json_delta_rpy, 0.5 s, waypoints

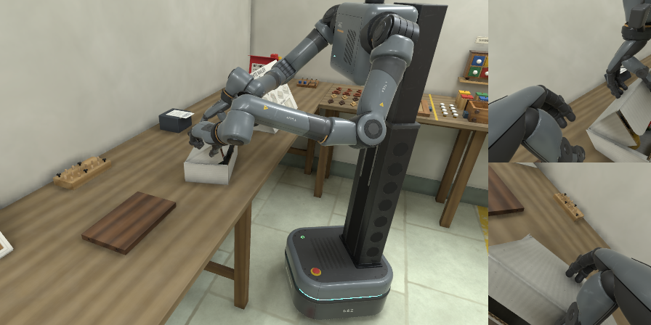R 583 38 912, -11 2 -99, 97 -21 -11, 76, tips 16 -2 124, 27 90 125, 6 92 124, -16 86 121. L 624 243 959, 13 -45 -88, -70 58 -41, 39, tips 17 -19 124, 26 -75 125, 6 -75 124, -13 -40 67. Base. Camera 604 1160 1395, -10 -88 -47, -99 10 2

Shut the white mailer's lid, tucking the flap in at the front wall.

{"right": {"position": {"x": -7.2, "y": 0.2, "z": -22.5}, "rotation": {"roll": -2.5, "pitch": -10.3, "yaw": -0.1}, "grip": 0.60, "thumb": {"thumb_x": 0.9, "thumb_y": 11.0, "thumb_z": 0.4}, "index": {"index_x": 0.0, "index_y": -4.2, "index_z": 0.4}, "middle": {"middle_x": 0.0, "middle_y": -2.4, "middle_z": 0.2}, "ring": {"ring_x": -0.6, "ring_y": 0.8, "ring_z": 0.0}}, "left": {"position": {"x": 1.3, "y": -0.3, "z": -0.9}, "rotation": {"roll": 0.0, "pitch": 0.1, "yaw": 0.0}, "thumb": {"thumb_x": 0.1, "thumb_y": 0.2, "thumb_z": 0.0}, "index": {"index_x": 0.0, "index_y": 2.0, "index_z": -0.5}, "middle": {"middle_x": 0.0, "middle_y": 0.6, "middle_z": 0.0}, "ring": {"ring_x": 0.0, "ring_y": 0.0, "ring_z": 0.1}}}
